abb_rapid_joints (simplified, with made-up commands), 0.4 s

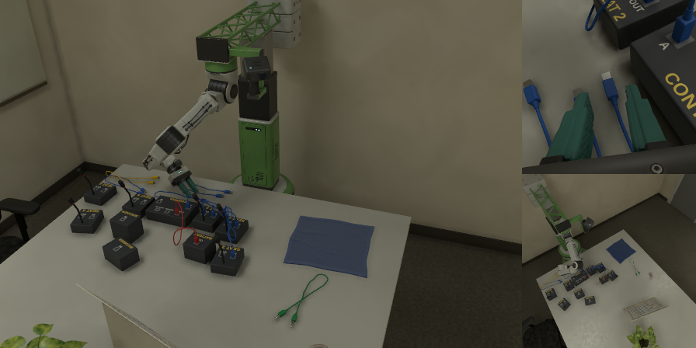R joints 9 80 136 109 -77 -102 -17, 546 -90 60, 27 74 -62, 94 -35 0, 34. Torso joints 440. Base. Camera 2242 921 1314, -80 -31 -51, -35 94 -3
MoveAbsJ [8.6,79.6,135.5,108.7,-77.4,-101.8,-17.3], v10, fine, tool0;
g_MoveTo 34.0;
Set_torso [440.5];
Set_base [0.0,0.0,0.0];

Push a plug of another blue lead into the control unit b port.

MoveAbsJ [9.8,79.1,138.9,111.4,-72.0,-101.1,-16.4], v40, fine, tool0;
g_MoveTo 40.0;
